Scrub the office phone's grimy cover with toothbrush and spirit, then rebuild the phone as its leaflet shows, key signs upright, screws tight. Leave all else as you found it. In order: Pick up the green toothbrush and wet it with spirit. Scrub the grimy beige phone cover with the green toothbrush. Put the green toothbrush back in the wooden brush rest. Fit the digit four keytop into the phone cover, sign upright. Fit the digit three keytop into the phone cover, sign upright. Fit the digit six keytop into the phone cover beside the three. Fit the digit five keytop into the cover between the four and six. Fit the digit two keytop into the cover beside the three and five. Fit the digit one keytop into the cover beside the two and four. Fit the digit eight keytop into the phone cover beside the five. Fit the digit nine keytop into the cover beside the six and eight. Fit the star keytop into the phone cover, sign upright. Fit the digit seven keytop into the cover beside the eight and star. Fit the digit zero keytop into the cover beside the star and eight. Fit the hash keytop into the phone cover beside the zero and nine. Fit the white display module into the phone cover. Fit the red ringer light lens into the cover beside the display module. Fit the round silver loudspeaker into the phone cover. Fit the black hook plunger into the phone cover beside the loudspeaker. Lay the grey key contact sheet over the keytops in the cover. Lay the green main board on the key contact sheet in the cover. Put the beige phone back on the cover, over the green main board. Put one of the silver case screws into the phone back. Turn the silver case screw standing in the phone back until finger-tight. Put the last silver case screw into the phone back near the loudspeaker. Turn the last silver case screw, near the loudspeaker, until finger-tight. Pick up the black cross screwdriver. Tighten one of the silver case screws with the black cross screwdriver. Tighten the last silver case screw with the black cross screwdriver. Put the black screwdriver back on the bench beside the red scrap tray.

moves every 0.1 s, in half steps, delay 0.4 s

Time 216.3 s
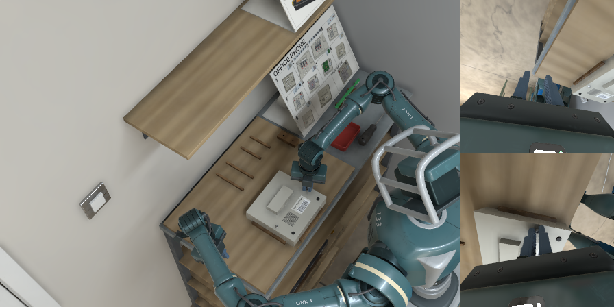C555 R532895482500600502598501479008e589823528 L463875409530594485545500590030e486826354

R502504500500614498500
R502504500500614498500e497488495
R502504500500614500500
R502504500500614500500e502488498
R502504500498614500500
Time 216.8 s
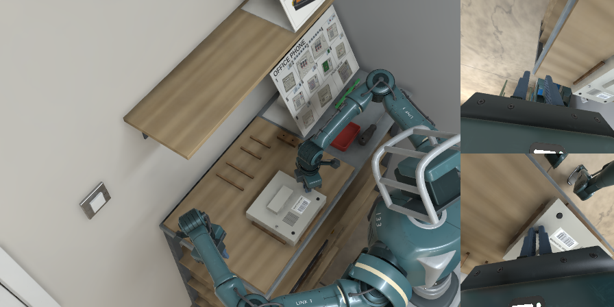C555 R532895482500600502519502402008e589820527 L463875409530594485545500590030e486826353

R502504500498614500500e499484494
R502504500500614498500
R502504500500612498500
R502504500500612500500
R502504500500612500500e499484494
